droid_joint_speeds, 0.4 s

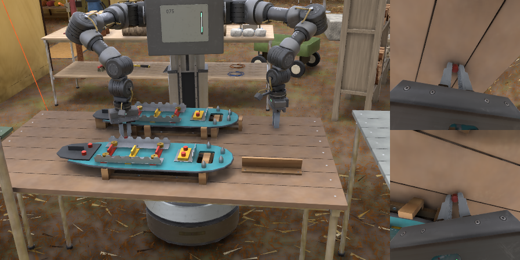R joints 94 25 -125 89 -57 5 134, 551 -241 14, 0 0 -100, 34 -94 0, 15. L joints 93 50 -122 106 -61 -5 -122, 464 373 13, -1 0 -100, -100 -7 1, 15. Torso joints 730. Base. Camera 2114 62 734, -91 -1 -41, 0 100 -3

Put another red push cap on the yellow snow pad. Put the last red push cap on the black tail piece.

[0.05, 0.02, 0.02, 0.05, -0.04, 0.02, 0.02, 1.00, 0.07, 0.02, 0.02, 0.05, -0.06, 0.03, 0.03, 1.00, 0.000, 0.000, 0.000, 0.000]
